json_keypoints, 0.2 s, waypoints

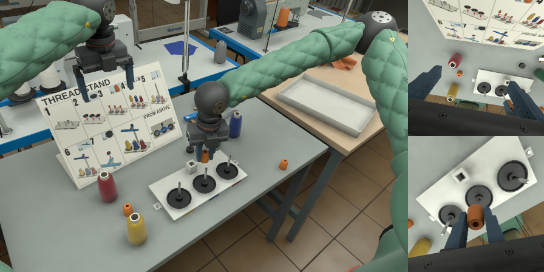R 603 -80 143, 0 0 -100, -34 -94 0, 27. L 794 112 329, 0 0 -100, 0 -100 0, 110. Base. Camera 164 304 745, 57 -48 -67, -59 -80 8
{"right": {"points": [602.7, -80.4, 262.9, 610.9, -58.2, 143.0, 595.0, -102.0, 142.8]}, "left": {"points": [794.7, 111.8, 449.1, 794.5, 47.0, 329.0, 794.4, 177.0, 329.2]}, "base": [0.0, 0.0, 0.000]}

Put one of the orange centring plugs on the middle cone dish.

{"right": {"points": [590.9, -81.9, 254.3, 597.9, -61.6, 134.3, 583.4, -101.6, 134.3]}, "left": {"points": [794.9, 111.5, 448.9, 794.9, 46.7, 328.7, 794.8, 176.7, 329.0]}}
